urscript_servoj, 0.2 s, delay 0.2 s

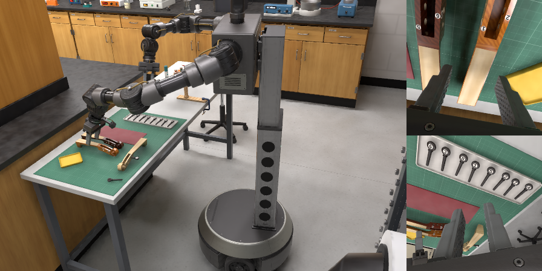R joints 85 32 -86 92 -70 8 36, 557 -133 992, 0 42 -91, -91 -39 -18, 25. L joints 68 24 -71 51 -61 -24 -88, 721 262 865, 36 -7 -93, 21 98 0, 54. Torso joints 794. Base. Camera -164 1629 1759, 20 -84 -51, -98 -21 -4
servoj([1.4779, 0.5587, -1.5002, 1.6131, -1.2166, 0.1403, 0.6251]) # right
rq_move(198) # right
servoj([1.1896, 0.4126, -1.2325, 0.8937, -1.0715, -0.4259, -1.5370]) # left
rq_move(130) # left
set_torso([0.794])
set_base([0.000, 0.000, 0.0000])

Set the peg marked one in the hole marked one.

servoj([1.1951, 0.2820, -1.2866, 0.5662, -0.9450, -0.3064, -1.7124]) # left
set_base([0.000, 0.000, -0.0001])
